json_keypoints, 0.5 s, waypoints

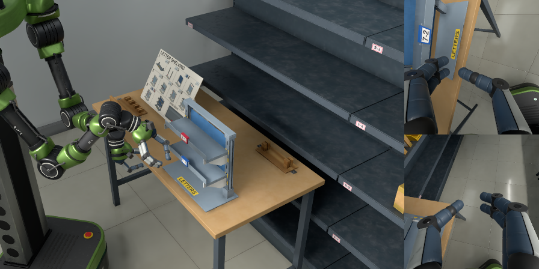R 703 -248 379, 66 -38 -65, -50 -86 0, 29, tips 0 -23 145, 12 23 146, -12 22 147. L 548 -58 166, 56 20 -80, -48 -71 -52, 18, tips 0 -13 132, 12 -48 147, -12 -47 146. Base. Camera 1105 -1548 1421, -16 81 -57, 98 20 0
{"right": {"points": [623.6, -201.7, 456.8, 714.9, -226.7, 379.2, 690.5, -268.6, 379.1], "thumb": [0.0, -23.1, 145.3], "index": [11.5, 22.8, 146.2], "middle": [-11.5, 22.3, 146.6]}, "left": {"points": [480.6, -81.7, 262.0, 539.2, -70.9, 156.2, 557.4, -44.2, 175.7], "thumb": [0.0, -12.6, 131.9], "index": [11.5, -47.7, 147.0], "middle": [-11.5, -47.2, 146.4]}, "base": [0.0, 0.0, 0.000]}

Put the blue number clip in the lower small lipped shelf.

{"right": {"points": [623.7, -201.4, 455.8, 715.0, -226.3, 378.2, 690.5, -268.5, 378.2], "thumb": [0.0, -22.8, 144.8], "index": [11.5, 22.9, 146.2], "middle": [-11.5, 22.2, 146.7]}, "left": {"points": [443.3, -97.4, 262.3, 501.7, -86.4, 156.3, 519.7, -60.0, 175.6], "thumb": [0.0, -12.5, 132.0], "index": [11.5, -47.2, 147.6], "middle": [-11.5, -47.3, 146.7]}, "base": [0.2, 0.1, 0.000]}
